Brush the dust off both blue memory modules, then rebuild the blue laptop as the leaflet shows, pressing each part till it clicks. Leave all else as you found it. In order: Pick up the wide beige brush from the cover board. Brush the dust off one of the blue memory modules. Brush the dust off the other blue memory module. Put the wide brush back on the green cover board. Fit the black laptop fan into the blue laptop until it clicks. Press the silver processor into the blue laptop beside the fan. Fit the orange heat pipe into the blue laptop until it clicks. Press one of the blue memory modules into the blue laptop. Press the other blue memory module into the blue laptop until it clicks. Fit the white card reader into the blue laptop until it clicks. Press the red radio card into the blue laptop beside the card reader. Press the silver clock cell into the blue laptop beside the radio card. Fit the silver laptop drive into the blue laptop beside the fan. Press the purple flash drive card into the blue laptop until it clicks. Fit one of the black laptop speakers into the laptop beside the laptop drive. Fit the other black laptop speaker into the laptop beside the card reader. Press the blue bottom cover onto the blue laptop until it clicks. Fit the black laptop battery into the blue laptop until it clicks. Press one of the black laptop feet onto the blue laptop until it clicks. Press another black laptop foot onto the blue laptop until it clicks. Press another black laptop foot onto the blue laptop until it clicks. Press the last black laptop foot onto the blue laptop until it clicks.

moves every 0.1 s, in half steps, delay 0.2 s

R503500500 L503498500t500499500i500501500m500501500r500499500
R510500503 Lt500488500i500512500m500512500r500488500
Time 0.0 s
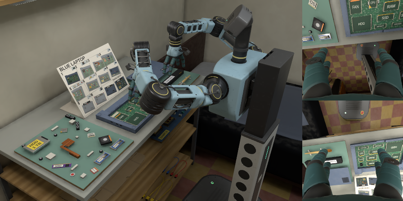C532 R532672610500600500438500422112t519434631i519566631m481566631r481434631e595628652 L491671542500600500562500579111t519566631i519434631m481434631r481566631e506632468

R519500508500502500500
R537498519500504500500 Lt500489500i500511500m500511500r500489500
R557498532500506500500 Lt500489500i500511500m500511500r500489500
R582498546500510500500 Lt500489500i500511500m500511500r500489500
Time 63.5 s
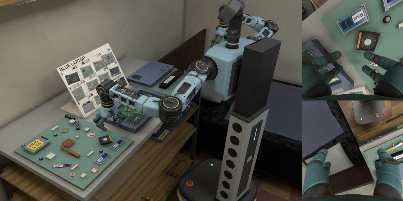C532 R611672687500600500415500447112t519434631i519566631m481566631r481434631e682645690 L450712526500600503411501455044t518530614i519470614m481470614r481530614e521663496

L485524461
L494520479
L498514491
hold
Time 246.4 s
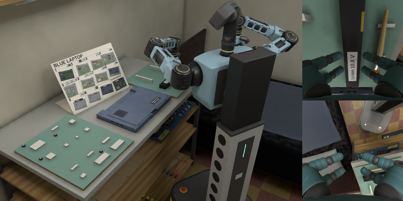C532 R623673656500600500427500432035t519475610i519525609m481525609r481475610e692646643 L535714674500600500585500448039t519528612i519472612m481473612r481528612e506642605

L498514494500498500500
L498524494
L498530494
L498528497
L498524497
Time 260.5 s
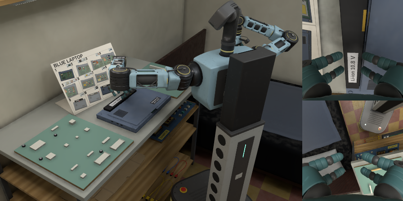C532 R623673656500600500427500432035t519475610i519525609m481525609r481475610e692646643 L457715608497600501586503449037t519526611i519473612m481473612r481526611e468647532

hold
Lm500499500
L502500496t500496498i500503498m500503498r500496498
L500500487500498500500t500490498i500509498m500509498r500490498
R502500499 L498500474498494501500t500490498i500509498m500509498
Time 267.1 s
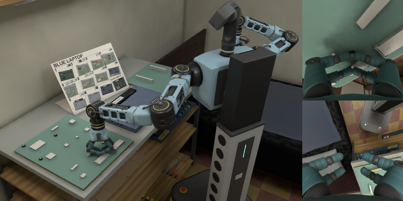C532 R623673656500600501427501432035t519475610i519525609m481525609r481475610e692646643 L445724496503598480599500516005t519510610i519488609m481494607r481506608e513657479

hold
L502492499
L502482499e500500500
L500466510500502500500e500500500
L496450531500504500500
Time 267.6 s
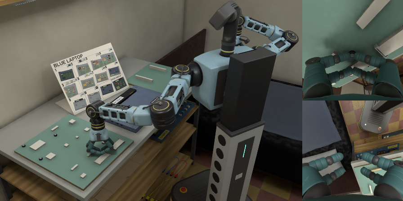C532 R622673656500600501427501432035t519475610i519525609m481525609r481475610e692646643 L445724496503598480599500516005t519510610i519488609m481494607r481506608e513657479

L490446563500508500500
L482454602500514500500
L475468637500518500500e421494535
L471482660500520500500e405502550
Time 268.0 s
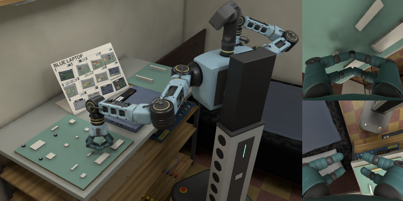C532 R623673656500600501427501432035t519475610i519525609m481525609r481475610e692646643 L444717501502598480599501513005t519510609i519488610m481494607r481506608e510656480

L470492673500522500500e394504563
L468496677500522500500
L470498673500524500500
L471498667500524500500
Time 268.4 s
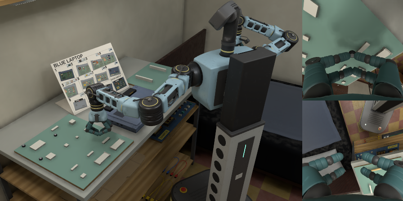C532 R622673656500600501427501432035t519475610i519525609m481525609r481475610e692646643 L438714528500598479600500501005t519510609i519488610m481494607r481506608e495656488

L476500654501524502500
L478502637501522502500
L483504616503520500500
L486506594503516500500
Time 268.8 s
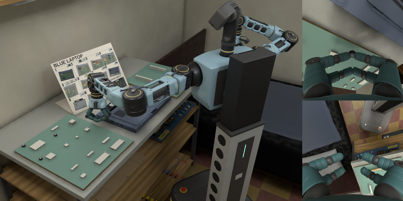C532 R622673656500600501427501432035t519475610i519525609m481525609r481475610e692646643 L434714550498598478600500491005t519510609i519488610m481494607r481506608e481654502

L490510570
L492514546501506502500
L498514527
hold
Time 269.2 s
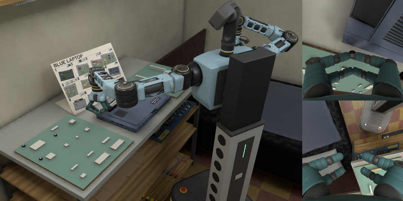C532 R622673656500600501427501432035t519475610i519525609m481525609r481475610e692646643 L432715564496598479599500483005t519510609i519488609m481494607r481506608e475653512

hold
hold
L500500500
hold
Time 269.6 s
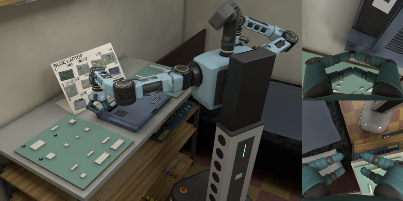C532 R622673656500600500427501432035t519475610i519525609m481525609r481475610e692646643 L432717566496598480598501482005t519510609i519488609m481494607r481506608e474653513

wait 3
L503500500
L503504500
L504510502
L504512502
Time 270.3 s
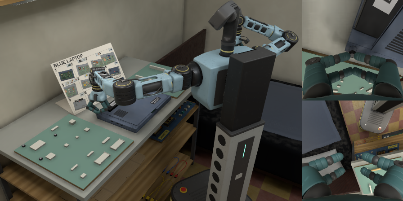C532 R622673656500600500427501432035t519475610i519525609m481525609r481475610e692646643 L431718567496598480598501482005t519510609i519488609m481494607r481506608e474653513

L503514500
L503514500
L502514499
L502512499
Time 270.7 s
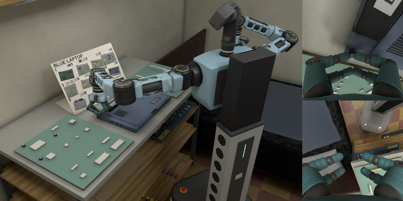C532 R622673656500600500427501432035t519475610i519525609m481525609r481475610e692646643 L432720567496598479598501482005t519510610i519488609m481494607r481506608e474653514

L502510499
hold
hold
hold
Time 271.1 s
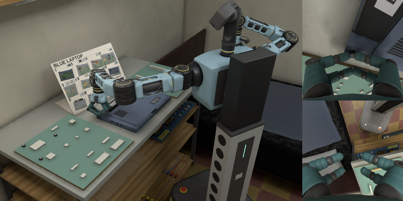C532 R623673656500600500427500432035t519475610i519525609m481525609r481475610e692646643 L432720567495598480598501482005t519510609i519488609m481494607r481506608e473653514

hold
L500502500t500497498i500505497m500503498r500497498
L500496500t500500501i500501500m500499500r500499500
L502484499t500502500i500498500m500498500r500502500
L502474499t500505500i500495500m500496500r500504500
L503466498t500506499m500493500r500508500
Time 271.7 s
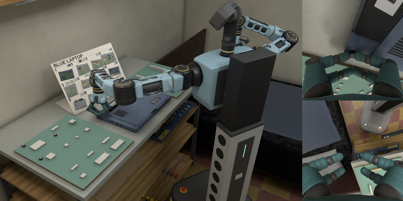C532 R622673656500600500427501432035t519475610i519525609m481525609r481475610e692646643 L432720567496598480598501482006t519510610i519488609m481493608r481507608e474653514

L503464498t500504500i500498500m500493501
Lr500505501
L502484499r500503501
hold
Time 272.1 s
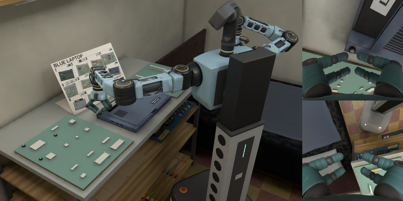C532 R622673656500600500427501432035t519475610i519525609m481525609r481475610e692646643 L432715567495598480598501482015t519516609i519484609m481486608r481514608e474653513

L502496499
hold
hold
hold
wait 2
